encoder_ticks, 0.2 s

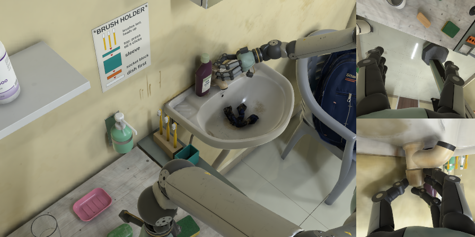R joints 72 59 -113 65 22 31 -2, 727 -377 175, 72 62 -30, -65 76 1, 32, tips 0 -23 143, 23 24 147, 0 26 147, -23 -5 141. L joints -18 133 9 109 -62 33 -142, 459 444 339, 0 0 -100, 0 -100 0, 126, tips 0 76 145, 23 -74 147, 0 -74 147, -23 -74 147. Torso joints 858. Base. Camera 232 756 1259, 34 -57 -75, -85 -53 1
2871,2723,763,2791,2298,2401,2020,32,0,-23,143,23,24,147,0,26,147,-23,-5,141,1840,3560,2154,3285,1344,2427,433,126,0,76,145,23,-74,147,0,-74,147,-23,-74,147,858,0,0,2048

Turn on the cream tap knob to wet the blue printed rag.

2862,2692,771,2730,2308,2471,2017,16,0,-3,135,23,3,140,0,9,142,-23,-5,141,1837,3560,2154,3282,1345,2428,431,126,0,76,145,23,-74,147,0,-74,147,-23,-74,147,858,0,0,2048
